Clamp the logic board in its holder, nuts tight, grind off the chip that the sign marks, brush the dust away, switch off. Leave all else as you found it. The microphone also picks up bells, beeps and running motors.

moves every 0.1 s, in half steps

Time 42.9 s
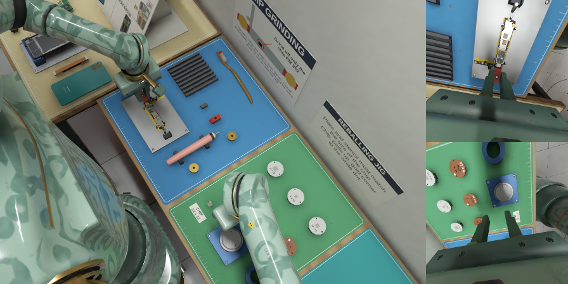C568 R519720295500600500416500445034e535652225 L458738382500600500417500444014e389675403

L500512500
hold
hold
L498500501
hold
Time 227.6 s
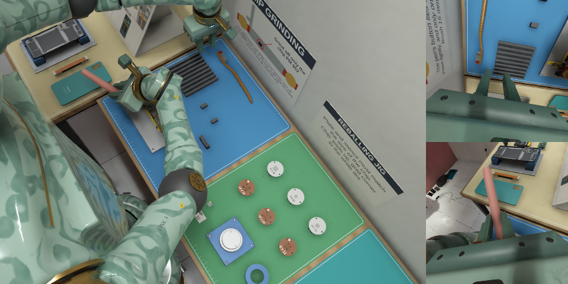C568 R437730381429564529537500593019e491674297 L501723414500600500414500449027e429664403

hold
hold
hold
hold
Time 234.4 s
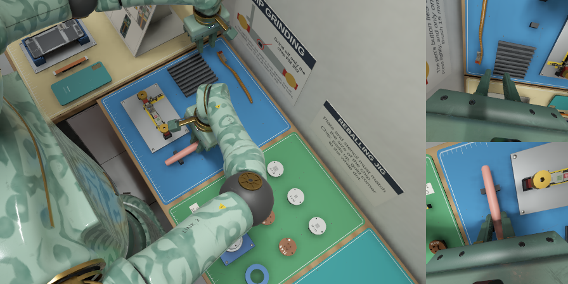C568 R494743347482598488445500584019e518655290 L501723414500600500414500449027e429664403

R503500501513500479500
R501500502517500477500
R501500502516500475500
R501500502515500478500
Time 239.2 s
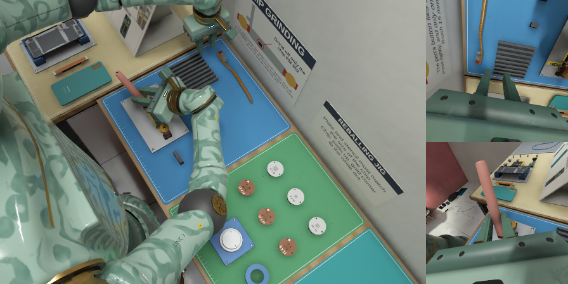C568 R453724376416544533537500593019e500677289 L501723414500600500414500449027e429664403

hold
hold
hold
hold
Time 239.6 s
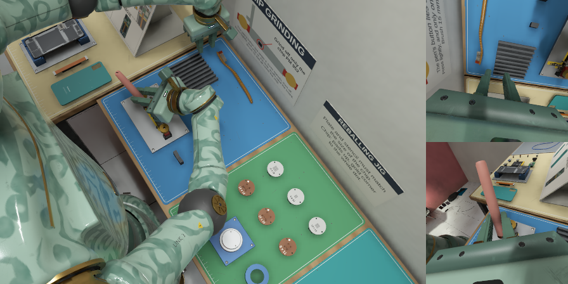C568 R453724376416544533537500593019e500677289 L501723414500600500414500449027e429664403

hold
hold
hold
hold
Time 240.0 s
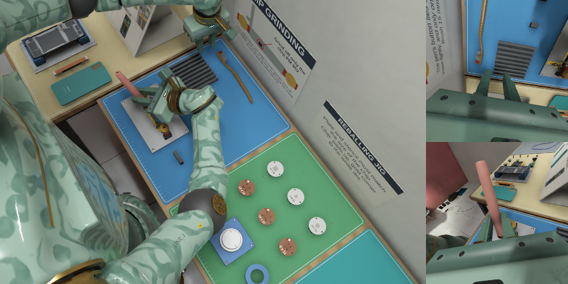C568 R453724376416544533537500593019e500677289 L501723414500600500414500449027e429664403

hold
hold
hold
hold
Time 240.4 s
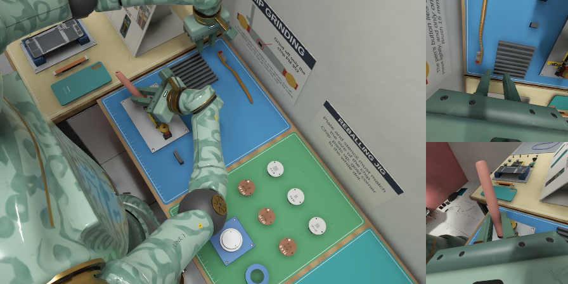C568 R453724376416544533537500593019e500677289 L501723414500600500414500449027e429664403

hold
hold
hold
hold
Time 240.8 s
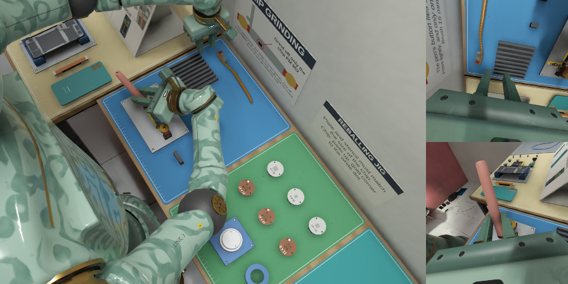C568 R453724376416544533537500593019e500677289 L501723414500600500414500449027e429664403

hold
hold
hold
hold
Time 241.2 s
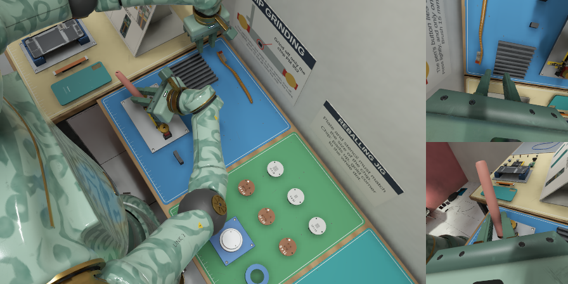C568 R453724376416544533537500593019e500677289 L501723414500600500414500449027e429664403

hold
hold
hold
hold
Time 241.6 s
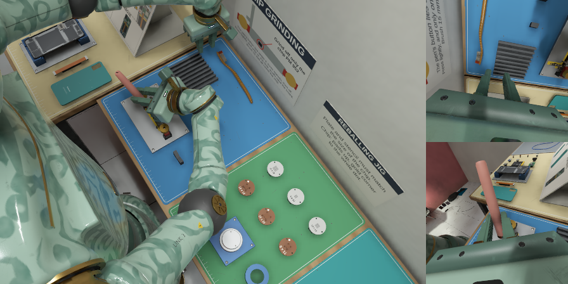C568 R453724376416544533537500593019e500677289 L501723414500600500414500449027e429664403

hold
hold
hold
hold
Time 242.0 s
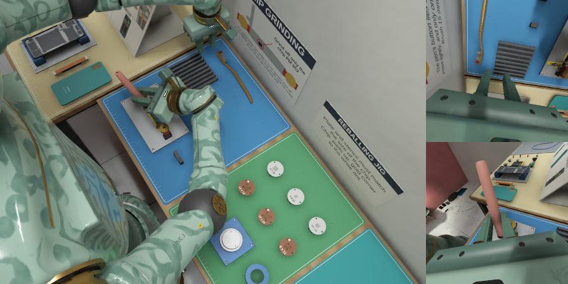C568 R453724376416544533537500593019e500677289 L501723414500600500414500449027e429664403

hold
hold
hold
hold
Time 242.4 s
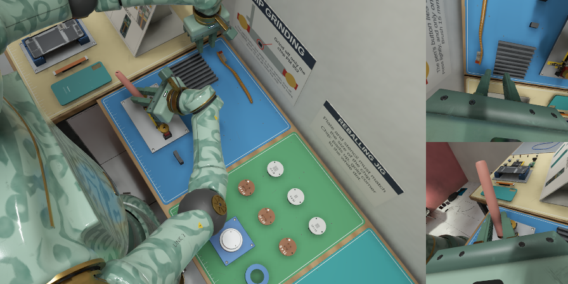C568 R453724376416544533537500593019e500677289 L501723414500600500414500449027e429664403

hold
hold
hold
hold
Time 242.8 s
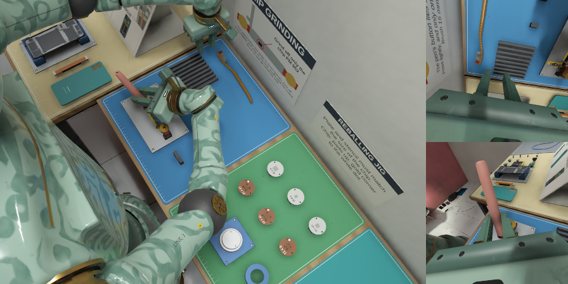C568 R453724376416544533537500593019e500677289 L501723414500600500414500449027e429664403

hold
hold
hold
hold
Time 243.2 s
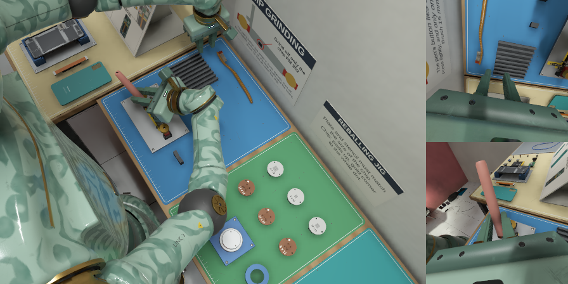C568 R453724376416544533537500593019e500677289 L501723414500600500414500449027e429664403

hold
hold
hold
hold
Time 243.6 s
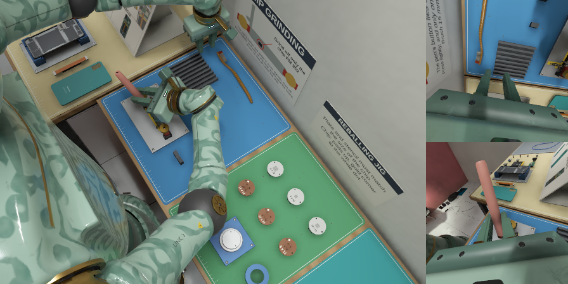C568 R453724376416544533537500593019e500677289 L501723414500600500414500449027e429664403

hold
hold
hold
hold
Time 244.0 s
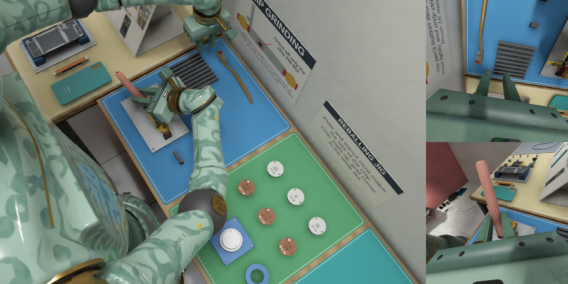C568 R453724376416544533537500593019e500677289 L501723414500600500414500449027e429664403

hold
hold
hold
hold
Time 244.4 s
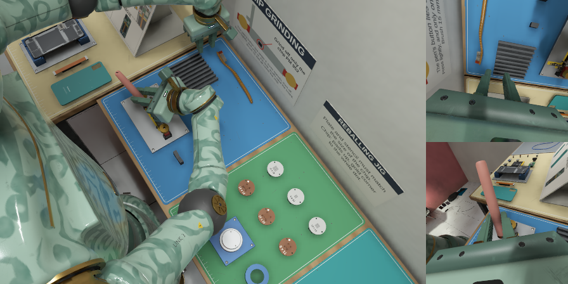C568 R453724376416544533537500593019e500677289 L501723414500600500414500449027e429664403

R499502498
R497506499
R496510500
R496508500
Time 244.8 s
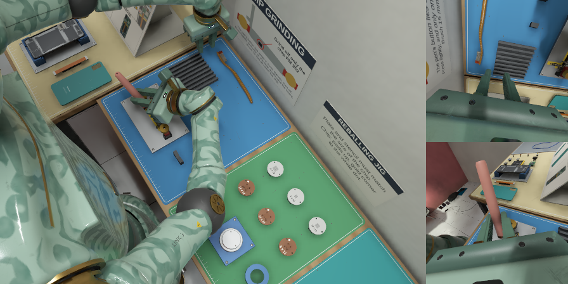C568 R453726376416544533537500593019e499678289 L501723414500600500414500449027e429664403

R497506499
R499502498
hold
hold
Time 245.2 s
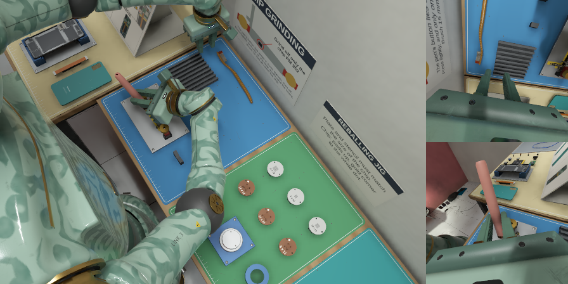C568 R453726376416544533537500593019e498678289 L501723414500600500414500449027e429664403

hold
hold
hold
hold
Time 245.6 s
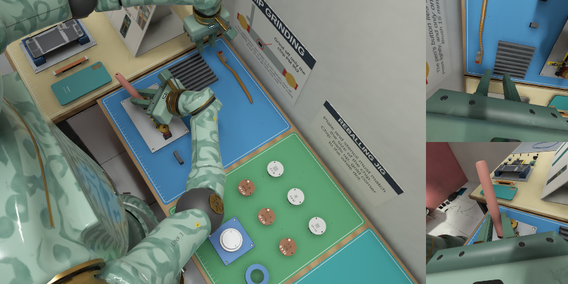C568 R453726376416544533537500593019e498678289 L501723414500600500414500449027e429664403

hold
hold
hold
R500500500
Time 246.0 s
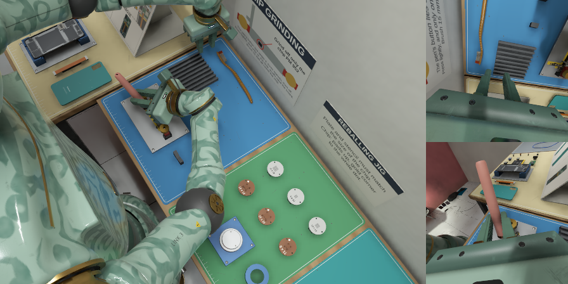C568 R453726376416544533537500593019e498678289 L501723414500600500414500449027e429664403

hold
hold
hold
hold
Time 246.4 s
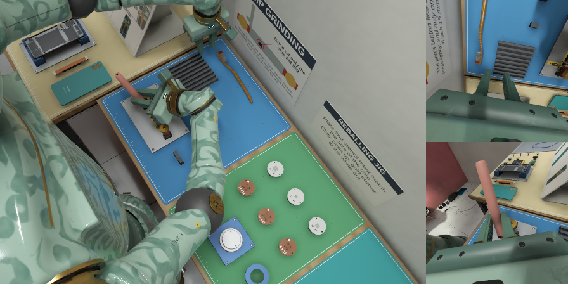C568 R453726376416544533537500593019e498678289 L501723414500600500414500449027e429664403

R503500498
R506500499
hold
hold
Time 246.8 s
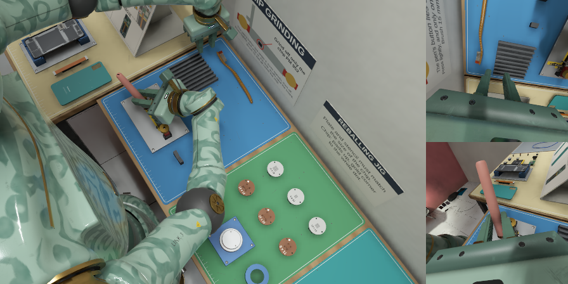C568 R453726376416544533537500593019e499677289 L501723414500600500414500449027e429664403

hold
hold
hold
R500498500
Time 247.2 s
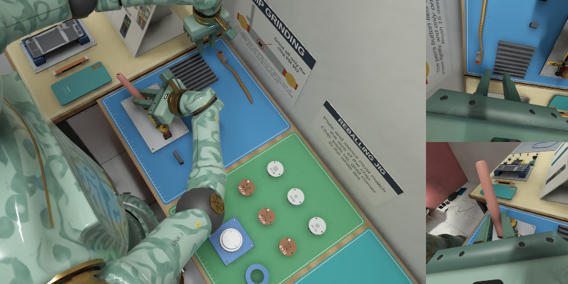C568 R453726376416544533537500593019e499677289 L501723414500600500414500449027e429664403

R500500504
hold
R500500504
hold
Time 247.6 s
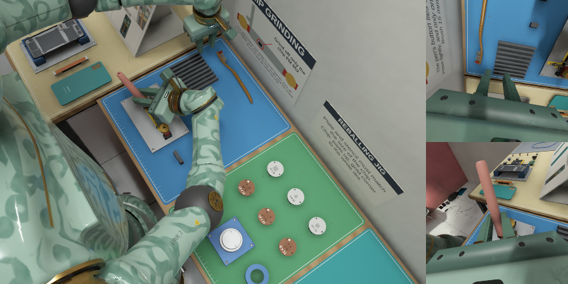C568 R454726377416544533537500593019e498677290 L501723414500600500414500449027e429664403

hold
hold
hold
R499500498
